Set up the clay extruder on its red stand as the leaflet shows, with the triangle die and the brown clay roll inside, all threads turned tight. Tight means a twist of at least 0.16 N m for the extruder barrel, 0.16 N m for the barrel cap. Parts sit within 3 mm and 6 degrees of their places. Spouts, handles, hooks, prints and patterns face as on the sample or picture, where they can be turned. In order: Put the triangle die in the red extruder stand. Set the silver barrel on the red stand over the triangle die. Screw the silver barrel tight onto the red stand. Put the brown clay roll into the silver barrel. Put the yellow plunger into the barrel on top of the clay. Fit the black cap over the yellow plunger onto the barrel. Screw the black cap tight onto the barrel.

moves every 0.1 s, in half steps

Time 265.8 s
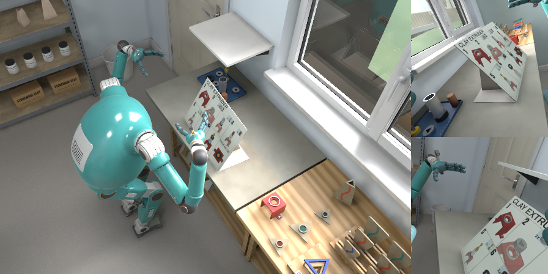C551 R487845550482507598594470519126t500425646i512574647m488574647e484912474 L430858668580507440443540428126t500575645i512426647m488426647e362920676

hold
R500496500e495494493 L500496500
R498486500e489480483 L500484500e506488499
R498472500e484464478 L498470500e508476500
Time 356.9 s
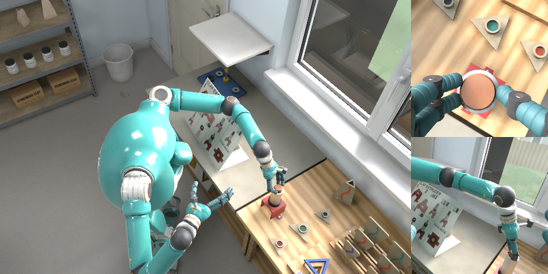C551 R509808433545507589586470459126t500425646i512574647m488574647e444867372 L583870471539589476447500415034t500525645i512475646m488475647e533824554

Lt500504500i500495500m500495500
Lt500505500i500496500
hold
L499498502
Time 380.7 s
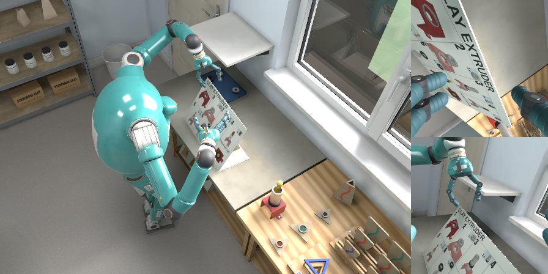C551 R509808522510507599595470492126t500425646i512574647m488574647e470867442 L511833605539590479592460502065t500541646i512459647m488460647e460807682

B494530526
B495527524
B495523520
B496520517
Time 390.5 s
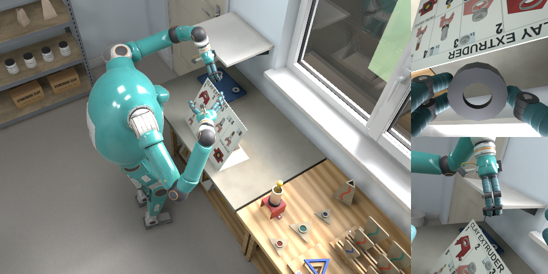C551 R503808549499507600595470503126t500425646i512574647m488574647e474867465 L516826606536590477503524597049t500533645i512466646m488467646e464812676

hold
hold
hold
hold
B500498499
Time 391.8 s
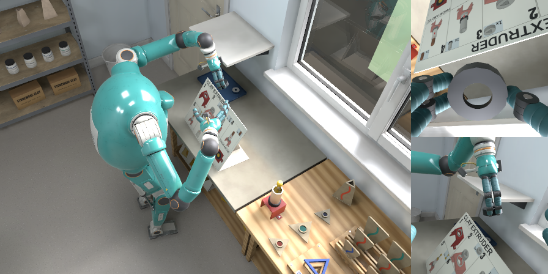C551 R509808535503507600595470499126t500425646i512574647m488574647e476867453 L524826592536590475507524597049t500533645i512466646m488467646e474813665

B505474487
B506472486
B506470485
B507468484
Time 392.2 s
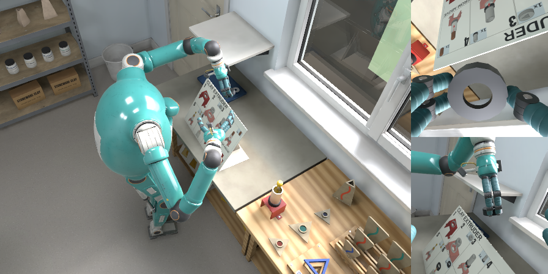C551 R514808522507507599595470495126t500425646i512574647m488574647e477867440 L531826579535590474511524596049t500533645i512466646m488467646e485813652

B507466483
B507464482
B507464482
B508463481
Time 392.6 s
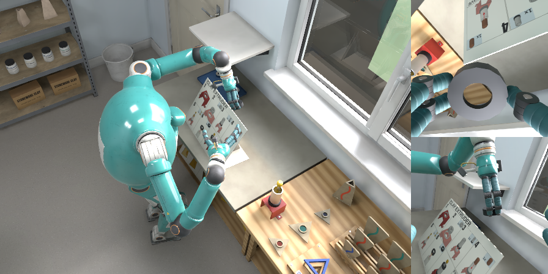C551 R519808503512507599595470490126t500425646i512574647m488574647e479867424 L540826559533590472516524596049t500533645i512466646m488467646e497813635

B508462481
B508461481
B508460480
B508460480
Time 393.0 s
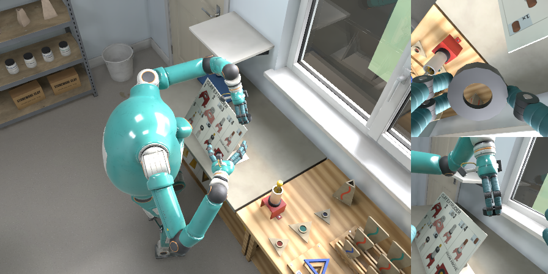C551 R525808480519507598594470484126t500425646i512574647m488574647e479867405 L549826534531590470522524594049t500533645i512466646m488467646e510813615

B508461480
B508461481
B508461480
B507462481
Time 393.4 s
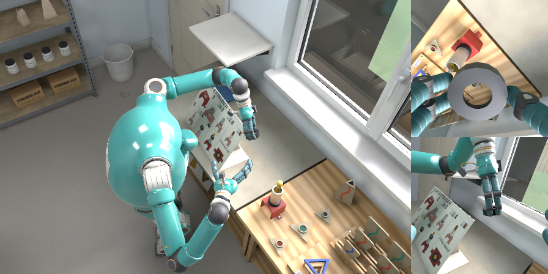C551 R529808458525507597593470478126t500425646i512574647m488574647e478867387 L556826511529590468528524593049t500533645i512466646m488467646e522813594

B507463482
B507464482
B507466482
B507467484
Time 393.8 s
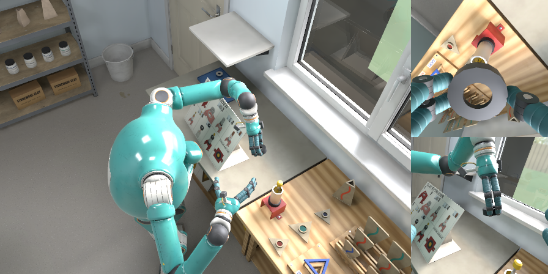C551 R530808439530507595592470473126t500425646i512574647m488574647e476867370 L561826490528590466533524591049t500533645i512466646m488467646e532813574

B507469485
B506471485
B506473486
B505475488
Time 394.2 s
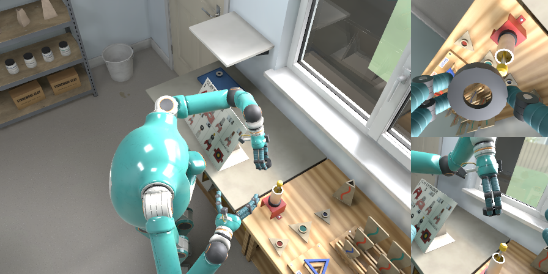C551 R532808423534507594590470469126t500425646i512574647m488574647e474867356 L564826473526590465537524590049t500533645i512466646m488467646e539813558

B505477489
B504480490
B504483491
B503486493
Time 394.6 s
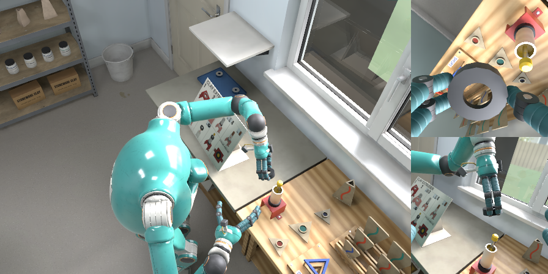C551 R532808412537507593589470467126t500425646i512574647m488574647e473867347 L566826461525590465539524589049t500533645i512466646m488467646e543813546

B502488494
B502491495
B502494497
hold
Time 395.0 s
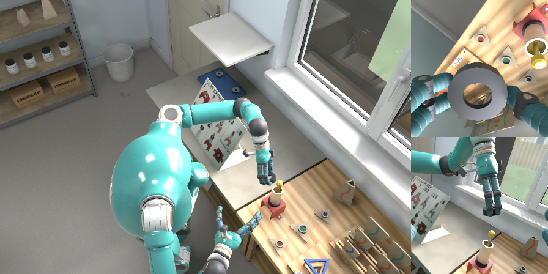C551 R532808408538507592589470466126t500425646i512574647m488574647e472867342 L566826456525590464540524588049t500533645i512466646m488467646e545813541

hold
hold
hold
hold
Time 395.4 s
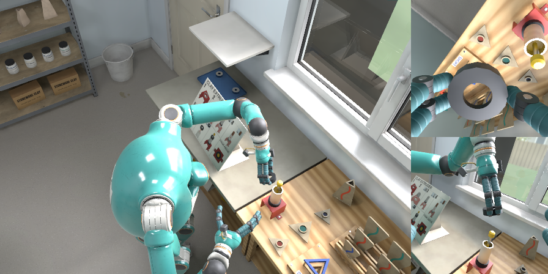C551 R532808408538507592589470466126t500425646i512574647m488574647e472867342 L566826457525590464540524588049t500533645i512466646m488467646e545813541

hold
hold
hold
Le499486508
Le493462521
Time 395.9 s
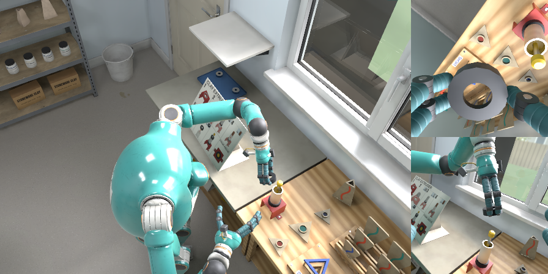C551 R532808408538507592589470466126t500425646i512574647m488574647e472867342 L566826456525590464540524588049t500533645i512466646m488467646e545811541

Le488448528
Le486442527
Le485444524
Le484446522
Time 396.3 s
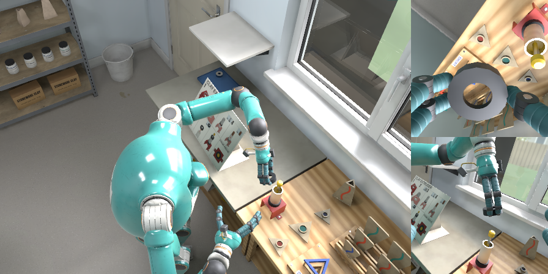C551 R532808408538507592589470466126t500425646i512574647m488574647e472867342 L566826456525590465540524588049t500533645i512466646m488467646e543800547

L500496500
hold
hold
L515516511505492509500
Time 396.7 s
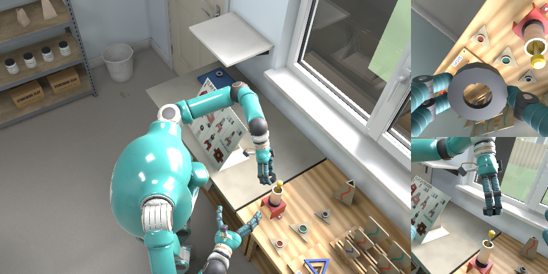C551 R532808408538507592589470466126t500425646i512574647m488574647e472867342 L566826456525590464540524588049t500533645i512466646m488467646e541796548

L531536520513484516500
L547554531520476524500
L558566538527470529500
L561572541529468530500
